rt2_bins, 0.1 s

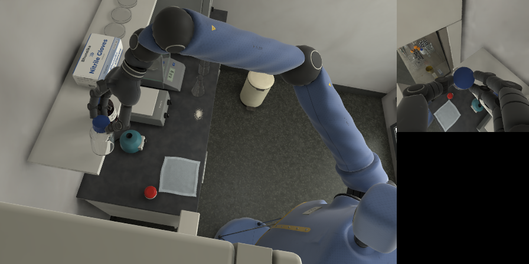R 745 417 1599, -1 61 -79, 100 3 1, 34, tips 0 -29 176, 15 31 178, -15 24 177. Camera 339 452 2285, 30 -31 -90, -59 -81 8

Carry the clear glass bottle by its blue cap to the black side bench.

0 123 110 124 127 128 136 223 128 128 128 128 128 128 128 128 128
